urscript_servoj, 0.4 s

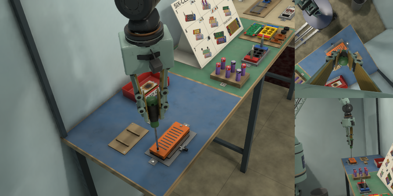R joints -12 32 127 -5 21 -121, 611 111 193, 1 -3 -100, 68 74 -2, 30. Torso joints 220. Base. Camera 186 601 771, 52 -58 -63, -78 -61 -8
servoj([-0.2055, 0.5597, 2.2221, -0.0862, 0.3593, -2.1110])
rq_move(211)
set_torso([0.220])
set_base([0.000, 0.000, 0.0000])

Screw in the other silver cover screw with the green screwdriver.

servoj([-0.2036, 0.5623, 2.2237, -0.0806, 0.3651, -1.4478])
rq_move(255)
set_base([0.000, 0.000, 0.0002])
